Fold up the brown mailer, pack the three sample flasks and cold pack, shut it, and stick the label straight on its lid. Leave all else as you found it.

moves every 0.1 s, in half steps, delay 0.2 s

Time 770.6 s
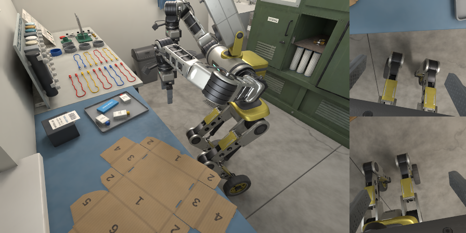C540 R494605506500600500474500597110e509564575 L488622432500600500473500596110e531578376

hold
B500500497
B501500490
B502500479
B503500468
L499500502 B504500459
B505500450
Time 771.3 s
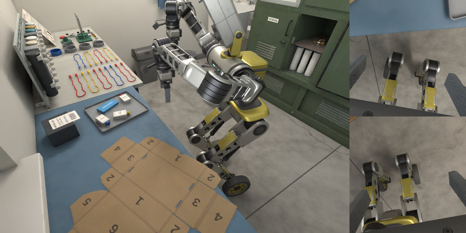C540 R495605509500600501478500598110e512564577 L485622436500600500478500597110e528578377

R499500502 B506500442
R501500503 B506499435
L499500502 B506499430
B507499425
B507500422
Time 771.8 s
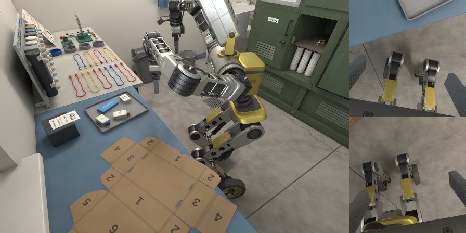C540 R500605526500600500499500600110e529564588 L475622456500600500499500600110e505578388

B507500421
B507500421
B508499422
B508499425
B507500430
